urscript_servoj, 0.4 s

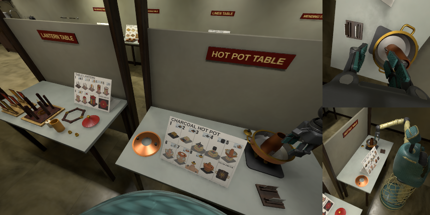R joints 139 72 31 113 -82 -75 -60, 620 -492 263, 1 -1 -100, 100 6 1, 56. Torso joints 756. Base. Camera 130 23 811, 71 22 -67, 29 -96 0
servoj([2.4337, 1.2602, 0.5376, 1.9804, -1.4358, -1.3009, -1.0513])
rq_move(128)
set_torso([0.756])
set_base([0.000, 0.000, 0.0000])

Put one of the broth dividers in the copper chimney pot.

servoj([2.4641, 1.4108, 0.4347, 2.1361, -1.5943, -1.3018, -1.0392])
